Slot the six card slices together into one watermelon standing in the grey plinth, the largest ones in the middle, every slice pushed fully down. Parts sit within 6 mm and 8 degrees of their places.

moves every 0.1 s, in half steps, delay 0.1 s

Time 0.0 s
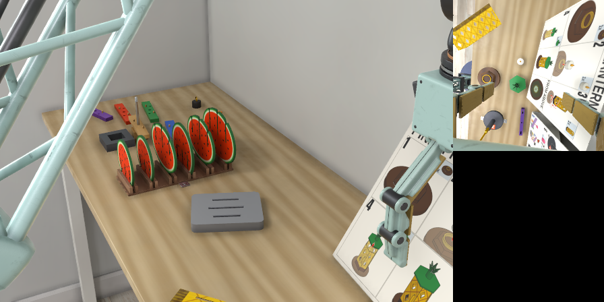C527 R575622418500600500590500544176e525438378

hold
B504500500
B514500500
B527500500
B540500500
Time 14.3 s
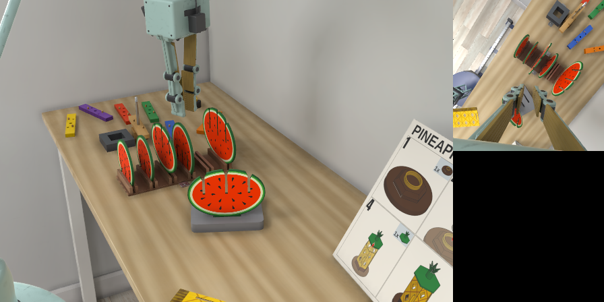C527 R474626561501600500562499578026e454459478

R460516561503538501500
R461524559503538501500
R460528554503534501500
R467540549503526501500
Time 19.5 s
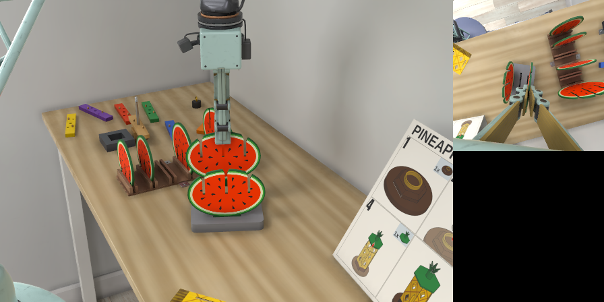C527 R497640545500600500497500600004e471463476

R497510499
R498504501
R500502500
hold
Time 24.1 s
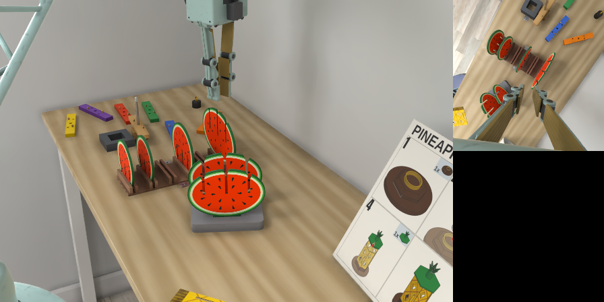C527 R494626581499600499568501573026e466474487

R496518558504536498500
R497524555504536500500
R498534553504530500500
R497544542502524499500
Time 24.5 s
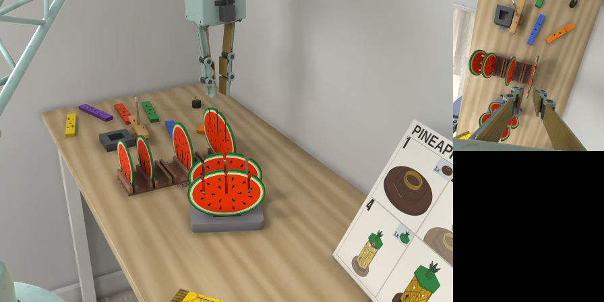C527 R493631595500600499587501549026e465489497

R497542529502516499500
R498530514
R501514502
hold
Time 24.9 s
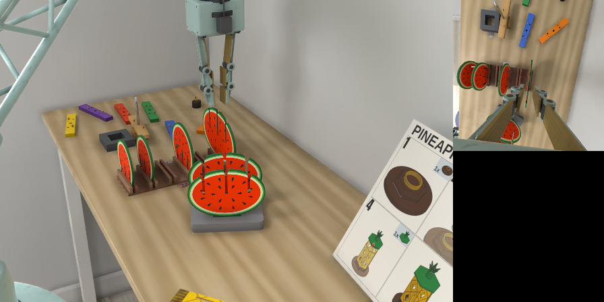C527 R493637599500600499590501543026e465496501

R500504500
R499502498
hold
hold
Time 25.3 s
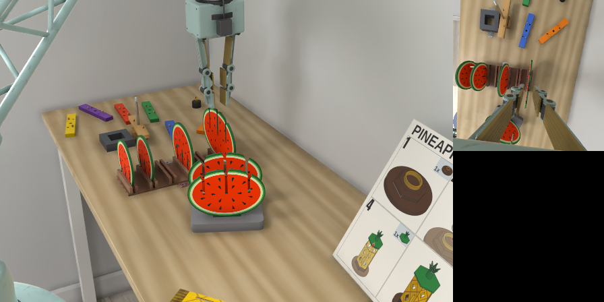C527 R493638599500600500590500543026e465495501

hold
R500512500
R500526500
R500538500
R500540500
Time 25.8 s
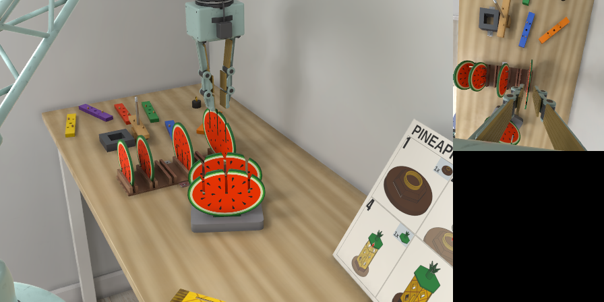C527 R493641599500600500590500543026e465497501

R500532500
R502520499
R501508497
R500504500
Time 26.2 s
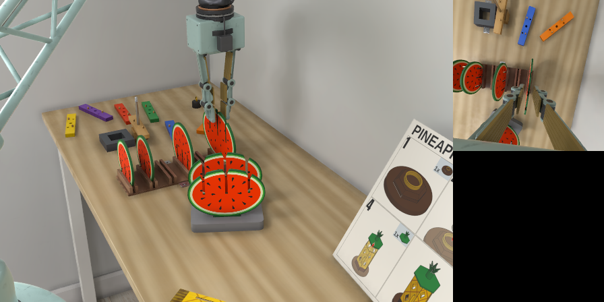C527 R493648599500600499590500543026e466501503

hold
R500500500500500500474
hold
hold
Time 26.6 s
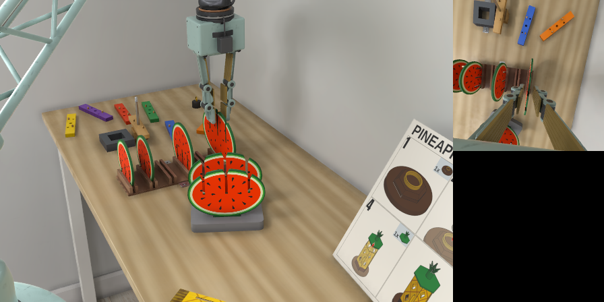C527 R493648599500600500590500543025e466501503

hold
hold
hold
R500498500
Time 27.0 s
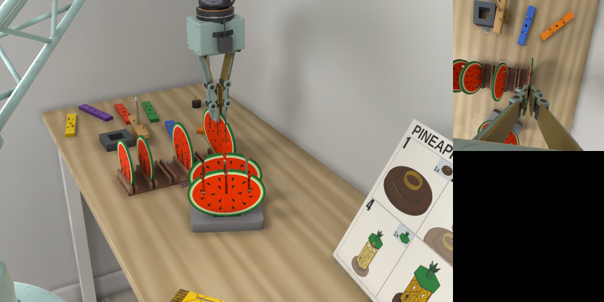C527 R493648599500600500590500543004e466501503

R500484500
R500464500
R500436500
R499414498500496500500
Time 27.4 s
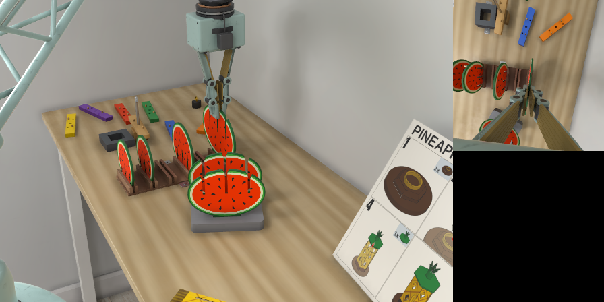C527 R493643599500600500590500543004e465496501

R499402485498486501500
R501402472498478501500
R504410455498470501500
R504418442498464501500
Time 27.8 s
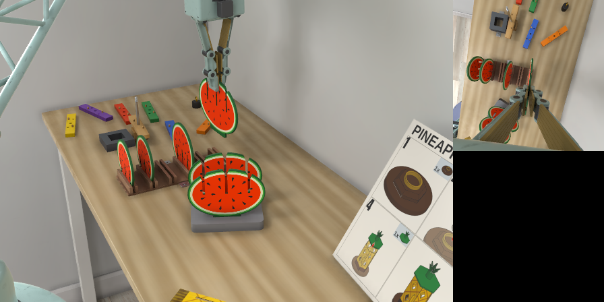C527 R493622595500600501584499554004e464480492

R504428430496464500500
R504436421496464500500
R507446413496462500500
R507456409496462500500
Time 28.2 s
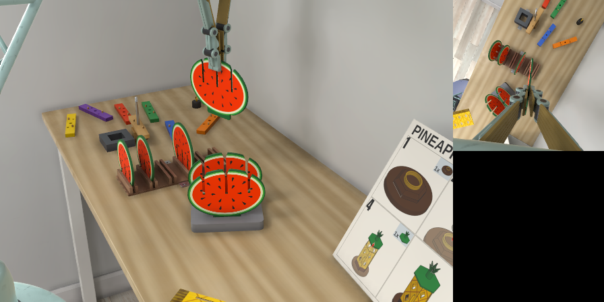C527 R494608581501600502568498573004e463466481

R507468404494464501500
R507478400494464501500
R508490402495464503500
R507504404495464503500
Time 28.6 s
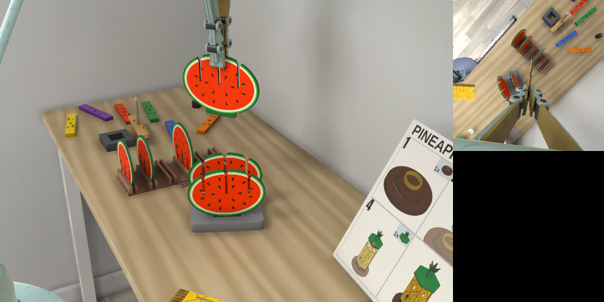C527 R496600561501600502545498589004e463450466

R505532414496464500500
R505560427496464500500
R504582446496464500500
R503594462496466500500
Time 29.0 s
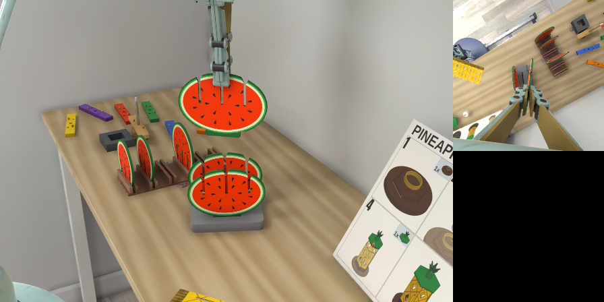C527 R497609540500600501514499599004e466445460

R501602477497474499500
R502602486499482498500
R501592493502490499500
R499574498
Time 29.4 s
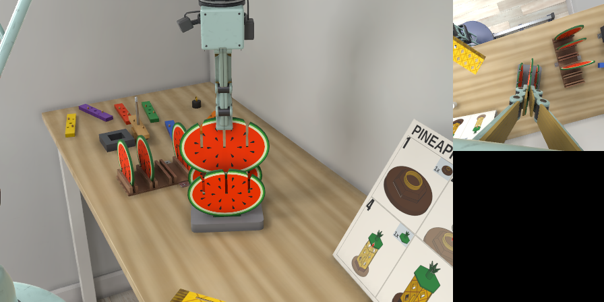C527 R498629536499600499497501600004e470453467

R500550500
R500526500
R499510498
R500504500
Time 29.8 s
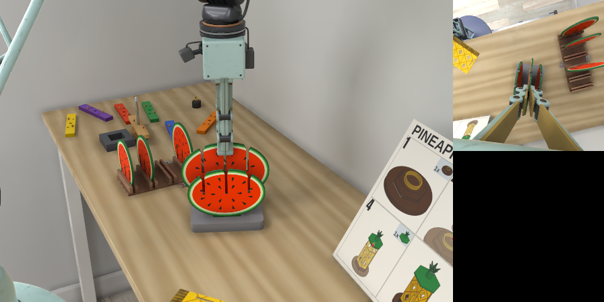C527 R497641536500600500496500600004e472460473

hold
hold
R500500500
R501504502
R501508502
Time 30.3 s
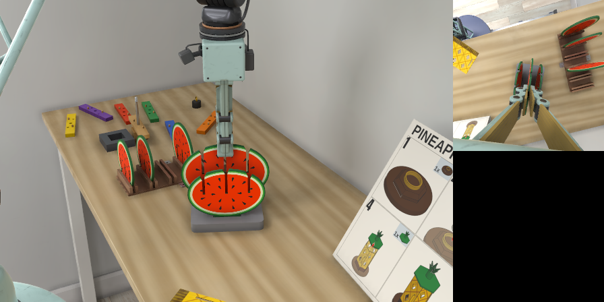C527 R497641536500600500496500600004e472460473

R501510502
R500508500
R500508500502502499500
R500510500
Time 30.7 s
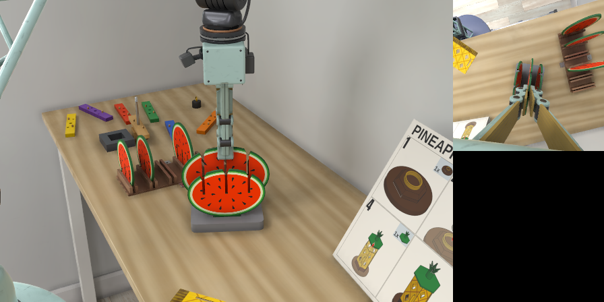C527 R498643536500600500496500600004e473461474

R500510500
R500510500
R499512498
R500512500
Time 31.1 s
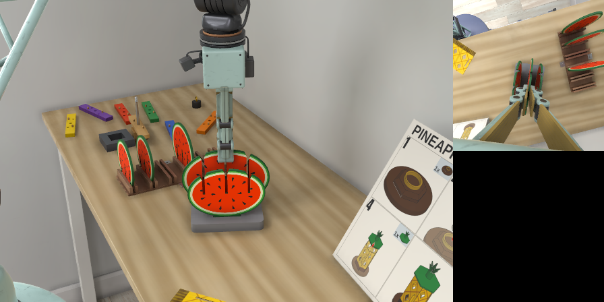C527 R498645536500600501497499600004e473462475

R500510500
R500508500
R500508500
R500504500
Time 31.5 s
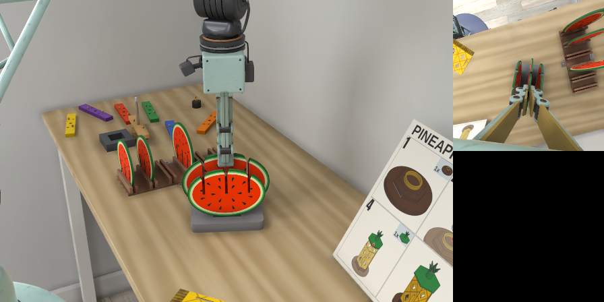C527 R498648536500600500497500600004e474464476

hold
hold
R500500500500500500510
R500500500500500500507
hold
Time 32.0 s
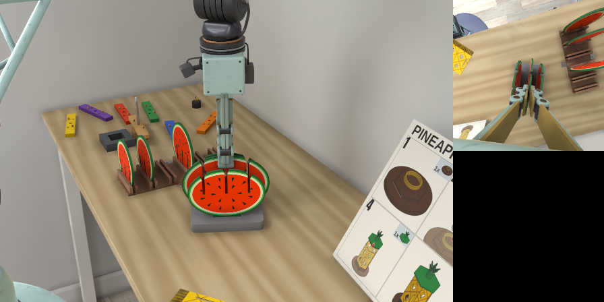C527 R498648536500600501497499600004e474464476

hold
R500490500
R500472500
R500450500500500500513
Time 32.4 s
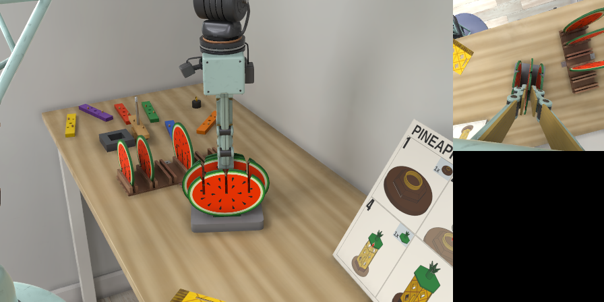C527 R498647536500600501497499600013e473464476

R500432500
R494428510498506501500
R484438531498516501500
R478454549498524501500
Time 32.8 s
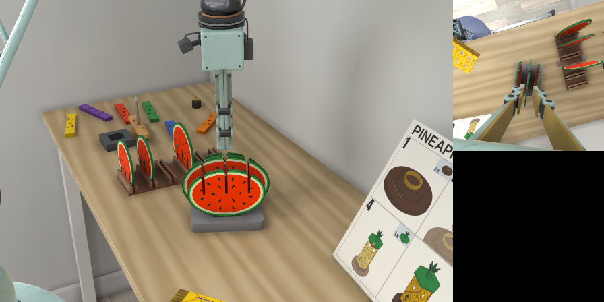C527 R497634536500600501499499600026e470455470

R472468555498532501500
R469480559500536500500
R469488561500536500500
R469492561500536500500
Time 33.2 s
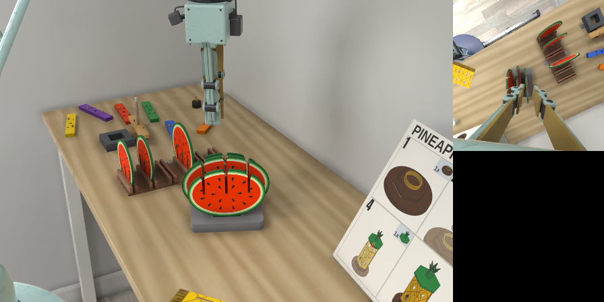C527 R491625548500600500521500598026e465455471

R470492563502536499500
R470496563503536501500
R470502560503536501500
R470508560503536501500
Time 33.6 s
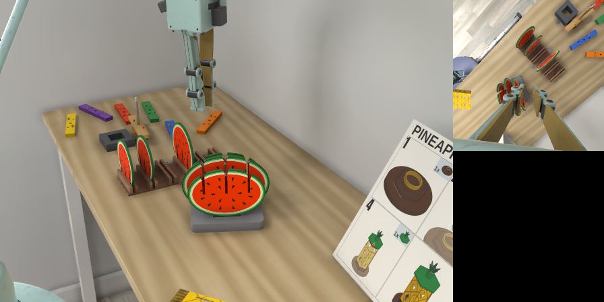C527 R484624561500600499548501588026e460460478

R468510559503536501500
R469516559503536501500
R471522558503536501500
R472530555503536501500
